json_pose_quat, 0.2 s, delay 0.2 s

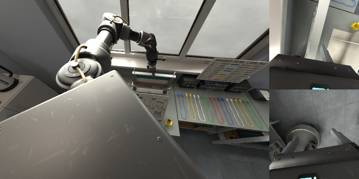R 59 -402 654, 0 0 -100, -71 -71 1, 110. L 543 408 1025, 19 -17 -97, -67 -74 0, 44. Base. Head 55 57. Camera 91 57 1607, 32 45 -83, 82 -58 0
{"right": {"position": [0.059, -0.402, 0.654], "rotation": [0.002, 0.924, -0.382, -0.002], "gripper": 0.110}, "left": {"position": [0.543, 0.408, 1.025], "rotation": [0.046, 0.925, -0.358, 0.119], "gripper": 0.044}, "base": [0.000, 0.000, 0.000], "head": [0.957, 0.988]}

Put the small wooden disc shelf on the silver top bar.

{"left": {"position": [0.522, 0.418, 1.053], "rotation": [0.041, 0.934, -0.338, 0.111]}}
